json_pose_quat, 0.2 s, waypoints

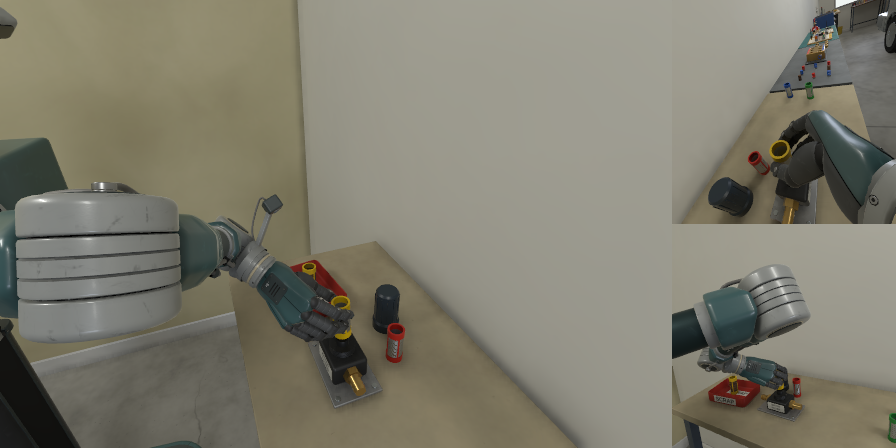R 565 -157 139, 79 8 -60, 10 -99 0, 25, tips 16 26 124, 21 65 125, 4 66 125, -13 60 122, -27 62 109. Base. Camera 455 -589 535, 21 86 -46, 97 -24 -1
{"arm": {"position": [0.565, -0.157, 0.139], "rotation": [0.023, -0.894, -0.047, -0.444], "gripper": 0.025, "thumb": [0.016, 0.026, 0.124], "index": [0.021, 0.065, 0.125], "middle": [0.004, 0.066, 0.125], "ring": [-0.013, 0.060, 0.122], "little": [-0.027, 0.062, 0.109]}, "base": [0.000, 0.000, 0.000]}

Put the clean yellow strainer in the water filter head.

{"arm": {"rotation": [0.022, -0.896, -0.048, -0.442], "gripper": 0.010, "thumb": [0.016, 0.039, 0.121], "index": [0.021, 0.058, 0.123], "middle": [0.004, 0.062, 0.124], "ring": [-0.013, 0.059, 0.122], "little": [-0.027, 0.063, 0.109]}}
